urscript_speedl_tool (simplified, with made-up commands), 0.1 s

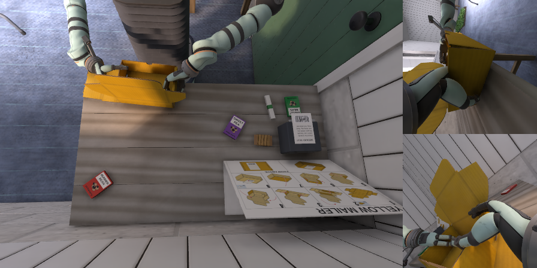R -230 667 343, 100 0 -5, -5 -14 -99, 65, tips 19 2 105, 18 80 106, 5 80 105. L -52 719 305, -5 81 -59, 100 2 -6, 16, tips 12 -26 103, 20 -54 105, 3 -55 105. Base. Camera 1500, 7 98 20, 100 -7 0

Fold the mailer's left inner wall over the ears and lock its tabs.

right: speedl(in_tool([0.000, 0.000, 0.000, 0.00, 0.00, 0.00]), a=5)
right: rq_move(40)
right: set_thumb([0.000, 0.000, 0.000])
right: set_index([0.000, 0.000, 0.000])
right: set_middle([0.000, 0.000, 0.000])
left: speedl(in_tool([0.000, 0.000, 0.000, 0.00, 0.00, 0.00]), a=5)
left: rq_move(190)
left: set_thumb([0.000, 0.000, 0.000])
left: set_index([-0.011, -0.001, 0.010])
left: set_middle([0.000, 0.000, 0.000])
set_base([0.000, 0.000, 0.00])
